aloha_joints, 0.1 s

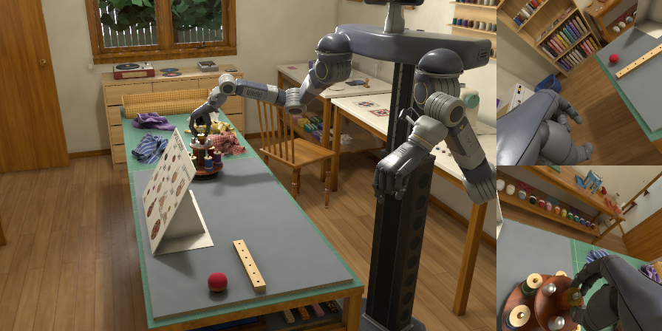R joints 94 55 -66 84 35 -72 26, 397 -627 192, 0 0 -100, 65 -76 0, 20, tips 10 29 123, 25 66 125, 6 63 124, -10 40 61, -21 40 55. L joints 70 52 -42 108 60 -102 -8, 442 357 316, 0 0 -100, -97 26 0, 19, tips 15 -23 124, 15 -70 125, 7 -43 74, -10 -40 66, -21 -39 60. Torso joints 725. Base. Camera 1309 999 841, -53 -75 -39, -81 58 -2
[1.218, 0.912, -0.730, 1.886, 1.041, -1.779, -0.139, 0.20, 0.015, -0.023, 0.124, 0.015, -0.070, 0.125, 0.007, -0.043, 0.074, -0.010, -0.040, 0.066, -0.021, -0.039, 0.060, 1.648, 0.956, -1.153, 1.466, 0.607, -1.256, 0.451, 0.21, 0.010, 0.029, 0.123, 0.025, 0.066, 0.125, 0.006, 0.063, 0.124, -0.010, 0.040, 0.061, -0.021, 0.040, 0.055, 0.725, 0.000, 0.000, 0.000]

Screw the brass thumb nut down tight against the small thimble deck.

[1.219, 0.907, -0.734, 1.882, 1.037, -1.774, -0.144, 0.20, 0.015, -0.023, 0.124, 0.015, -0.071, 0.125, 0.007, -0.043, 0.075, -0.010, -0.040, 0.066, -0.021, -0.039, 0.059, 1.510, 0.944, -1.129, 1.455, 0.336, -1.472, 0.933, 0.03, 0.019, 0.038, 0.121, 0.023, 0.059, 0.123, 0.006, 0.062, 0.124, -0.010, 0.040, 0.059, -0.021, 0.041, 0.054, 0.727, 0.000, 0.000, 0.000]
